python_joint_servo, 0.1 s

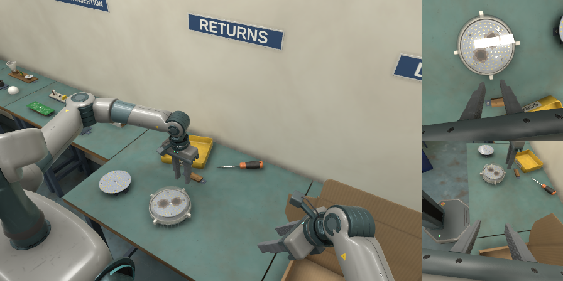R joints 114 90 -96 127 -58 75 -36, 419 -347 266, 15 56 -82, 97 -26 0, 60. L joints 89 26 -93 100 -91 87 -106, 599 86 94, 0 0 -100, -1 100 0, 36. Torso joints 664. Base. Camera -49 -470 968, 65 42 -63, 54 -84 -1
right.servo_j([1.982, 1.568, -1.668, 2.219, -1.018, 1.315, -0.637])
right.gripper.move(0.060)
left.servo_j([1.559, 0.461, -1.623, 1.743, -1.596, 1.515, -1.848])
left.gripper.move(0.036)
torso.move(0.664)
base.move(0.000, 0.000, 0.000)

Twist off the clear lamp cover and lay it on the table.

left.servo_j([1.553, 0.459, -1.626, 1.740, -1.602, 1.510, -1.849])
base.move(0.000, 0.000, 0.001)
